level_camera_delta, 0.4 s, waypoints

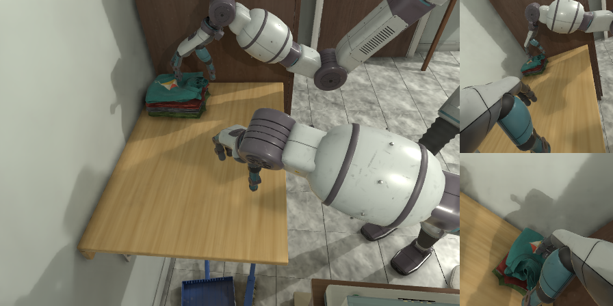R -167 586 951, 0 100 0, -100 0 10, 100, tips 21 -2 153, 30 118 154, 6 118 154. L -17 567 489, -5 100 7, 53 8 -84, 97, tips 21 1 153, 30 -116 155, 6 -116 155. Base. Camera 1491, -5 72 69, 100 7 0

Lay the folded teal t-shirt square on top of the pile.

R500486500500508500496t500501500i500499500m500498500 L500500500500500500501t500500500i500499500m500500500 B500500500
